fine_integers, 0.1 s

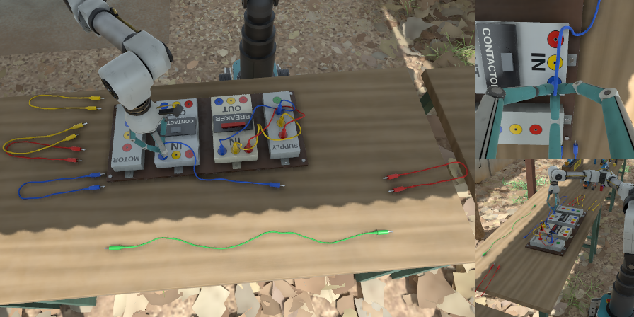R 636 -350 91, 0 0 -100, 88 -48 0, 1, tips 0 -8 198, 6 4 198, -5 3 197. Base. Camera 1069 -156 876, -44 2 -90, 8 100 -2
63625,-34985,9062,-26981,-16087,-82,126,0,-773,19791,587,374,19794,-538,346,19722,0,0,0

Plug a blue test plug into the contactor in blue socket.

63462,-35191,7140,-26979,-16092,-1,896,0,616,19302,-1211,-732,18990,1153,-666,19029,-28,-8,1
